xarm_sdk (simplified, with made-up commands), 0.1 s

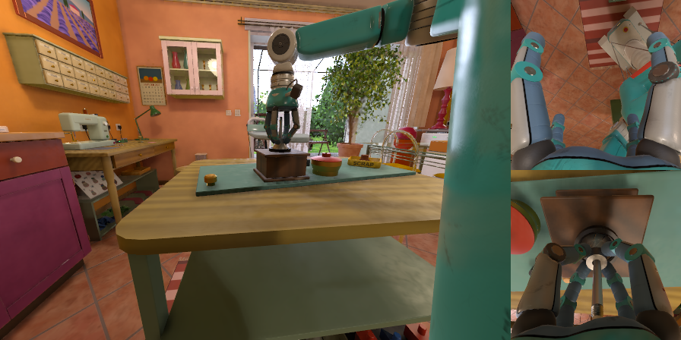R 432 -450 893, 0 -1 -100, 98 21 0, 20, tips 0 -16 123, 18 0 124, 0 17 123, -17 0 124. L 411 84 1206, 0 0 -100, 0 -100 0, 126, tips 0 73 123, 73 0 123, 0 -73 123, -73 0 123. Base. Head -45 14. Camera 145 -66 924, 69 -69 -24, -71 -71 0
right.set_servo_cartesian([432.0, -450.1, 892.8, -179.7, 0.5, 102.3])
right.set_gripper_position(137)
right.move_thumb(0.0, -16.5, 123.1)
right.move_index(17.7, 0.0, 123.6)
right.move_middle(0.0, 17.3, 123.4)
right.move_ring(-16.5, 0.0, 123.8)
left.set_servo_cartesian([411.0, 84.1, 1206.4, 180.0, 0.1, 0.0])
left.set_gripper_position(850)
left.move_thumb(0.0, 72.7, 123.1)
left.move_index(72.8, 0.0, 123.1)
left.move_middle(0.0, -72.8, 123.1)
left.move_ring(-72.8, 0.0, 123.1)
base.move(0.0, 0.0, 0.0)
head.move(-44.9, 13.9)

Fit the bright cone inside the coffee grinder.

right.set_servo_cartesian([432.2, -450.9, 899.5, -179.8, 0.4, 102.2])
right.set_gripper_position(182)
right.move_thumb(0.0, -20.5, 123.0)
right.move_index(21.7, 0.0, 123.6)
right.move_middle(0.0, 21.3, 123.4)
right.move_ring(-20.5, 0.0, 123.8)
left.set_servo_cartesian([411.1, 84.0, 1206.4, 180.0, 0.0, 0.0])
